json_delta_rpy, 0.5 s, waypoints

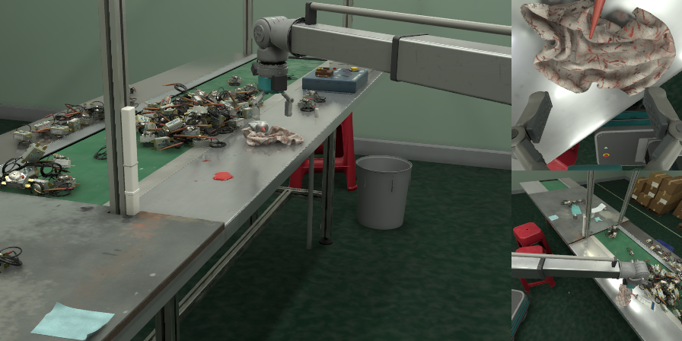R 222 -1027 810, 0 0 -100, -100 0 0, 70. Camera 979 442 1217, -42 -86 -31, -90 44 1

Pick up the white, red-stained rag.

{"arm": {"position": {"x": -0.1, "y": 0.1, "z": -30.0}}}
